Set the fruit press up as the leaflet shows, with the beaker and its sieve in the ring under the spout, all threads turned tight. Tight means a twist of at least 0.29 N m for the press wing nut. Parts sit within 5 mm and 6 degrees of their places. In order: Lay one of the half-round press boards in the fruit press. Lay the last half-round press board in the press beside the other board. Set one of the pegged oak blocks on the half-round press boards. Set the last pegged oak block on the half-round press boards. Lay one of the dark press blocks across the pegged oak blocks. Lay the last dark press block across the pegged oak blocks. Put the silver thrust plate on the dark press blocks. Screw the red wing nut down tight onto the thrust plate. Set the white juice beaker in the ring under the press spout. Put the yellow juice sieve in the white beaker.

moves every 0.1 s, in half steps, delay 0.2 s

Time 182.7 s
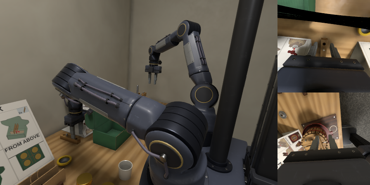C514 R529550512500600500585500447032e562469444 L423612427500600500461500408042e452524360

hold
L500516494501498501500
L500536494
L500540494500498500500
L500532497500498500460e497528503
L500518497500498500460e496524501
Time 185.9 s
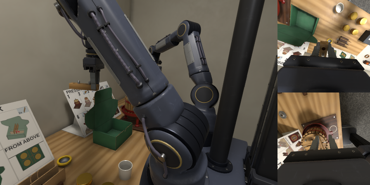C514 R529550512500600500585500447032e562469444 L458538402500600500491500400025e474474326

L504498496
hold
hold
B500498500
B501493501
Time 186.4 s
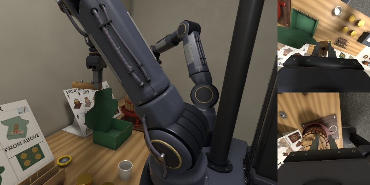C514 R528550512500600500585500447032e562469444 L459538402500600500491500400025e474473325

B502485503
B504476505
B505468506
B506461508
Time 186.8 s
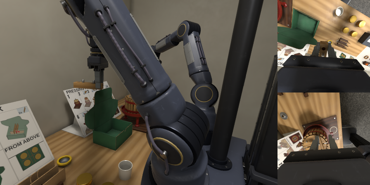C514 R529550516500600501585500448032e564469450 L461538406501600500492500400025e477473330

B506455509
B507449510
B508444511
B509439512
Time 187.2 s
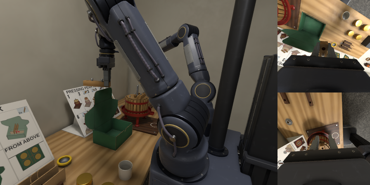C514 R533550534500600500587500450032e569469468 L468538422500600500495500400025e486473346

B510436512
B510434512
B510432513
B510431514
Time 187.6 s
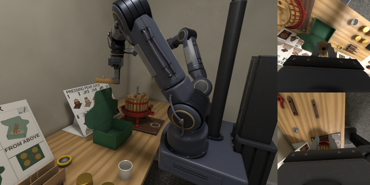C514 R538550559500600500588500453032e576469494 L476538444500600500498500400025e497473369

B510432513
B510431513
B510436512
B510439512
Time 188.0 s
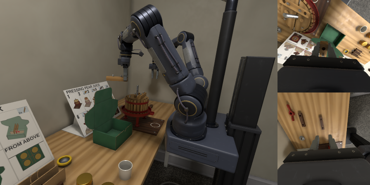C514 R542550586500600500590500457032e583469523 L485538470500600500502500400025e509473395

B509443512
B507449510
B506455508
B506461507
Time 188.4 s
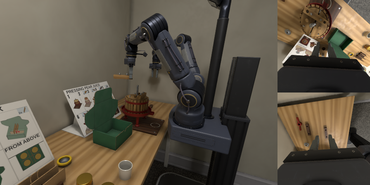C514 R543550609500600500592500460032e587469547 L491538490500600500506500400025e518473416

B505467507
B503476505
B502484503
B501492502
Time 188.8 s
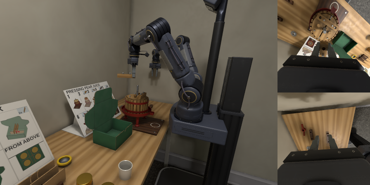C514 R544551622500600500592500462032e589469561 L495538502500600500508500400025e523473429

hold
hold
L502498499
hold
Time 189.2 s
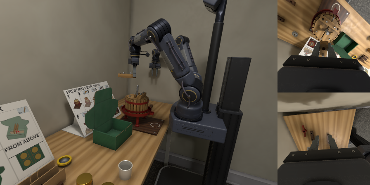C514 R544550623500600500593500462032e589469563 L495538503500600500508500400025e523473431

hold
hold
R498500497 L501500497500496500500
R486514493 L502504499500478500500
R468532487 L502514506501456502500
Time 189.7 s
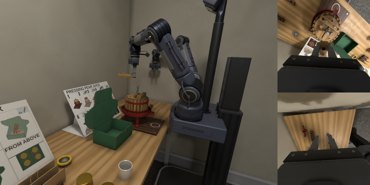C514 R544550624500600500593500462032e589469563 L495538504500600500509500400025e523473431

R449560483 L501538523501440502500
R437584479 L502564539500430500500
R428598477500502500500 L504576543500426500500
R424602475500502500511 L509576537501424502500
